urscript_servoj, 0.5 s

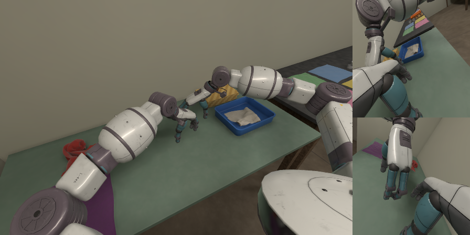R joints 133 59 -88 100 105 -60 -16, 779 -232 181, 1 2 -100, 58 81 3, 98, tips 21 -1 153, 30 118 155, 6 117 155. L joints 131 27 -85 99 99 -62 -7, 706 -122 178, 0 4 -100, -19 98 4, 96, tips 21 0 153, 30 -116 155, 6 -117 155. Torso joints 281. Base. Camera 242 221 773, 64 -41 -65, -57 -82 -5
servoj([2.3183, 1.0338, -1.5328, 1.7437, 1.8245, -1.0453, -0.2708]) # right
rq_move(45) # right
set_thumb([0.021, -0.001, 0.153]) # right
set_index([0.030, 0.118, 0.155]) # right
set_middle([0.006, 0.117, 0.155]) # right
servoj([2.2916, 0.4669, -1.4828, 1.7277, 1.7329, -1.0787, -0.1276]) # left
rq_move(49) # left
set_thumb([0.021, 0.000, 0.153]) # left
set_index([0.030, -0.116, 0.155]) # left
set_middle([0.006, -0.117, 0.155]) # left
set_torso([0.281])
set_base([0.000, 0.000, 0.0000])

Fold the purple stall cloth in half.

servoj([2.3904, 0.9195, -1.6107, 1.8865, 1.5171, -1.0102, 0.3180]) # right
rq_move(24) # right
set_thumb([0.021, -0.006, 0.153]) # right
set_index([0.030, 0.122, 0.155]) # right
set_middle([0.006, 0.123, 0.155]) # right
servoj([2.2961, 0.7139, -1.4862, 1.8551, 1.6872, -1.0631, -0.0142]) # left
rq_move(23) # left
set_thumb([0.021, 0.007, 0.153]) # left
set_index([0.030, -0.122, 0.155]) # left
set_middle([0.006, -0.122, 0.155]) # left
set_base([0.000, 0.000, 0.0003])
